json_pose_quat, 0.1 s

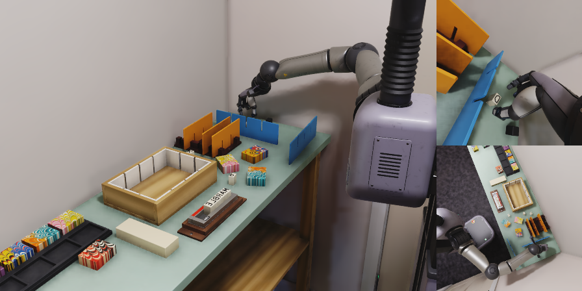R 499 -538 55, 0 0 -100, 83 -55 0, 31, tips 13 9 104, 13 70 105, 5 36 62, -9 34 55. Base. Camera 86 1042 734, 28 -85 -44, -95 -31 -1
{"arm": {"position": [0.499, -0.538, 0.055], "rotation": [0.001, -0.881, -0.472, 0.002], "gripper": 0.031, "thumb": [0.013, 0.009, 0.104], "index": [0.013, 0.070, 0.105], "middle": [0.005, 0.036, 0.062], "ring": [-0.009, 0.034, 0.055]}, "base": [0.000, 0.000, 0.000]}

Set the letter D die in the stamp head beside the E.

{"arm": {"position": [0.499, -0.538, 0.053], "gripper": 0.030, "thumb": [0.013, 0.011, 0.104], "index": [0.013, 0.068, 0.105], "middle": [0.006, 0.036, 0.062], "ring": [-0.009, 0.034, 0.056]}}
